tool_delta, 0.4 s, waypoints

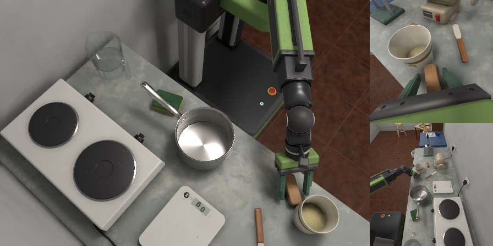R 325 1001 195, 10 80 -60, -99 0 -17, 66. Camera 1852, -1 92 39, 100 1 0

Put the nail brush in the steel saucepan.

R498500504500498500500
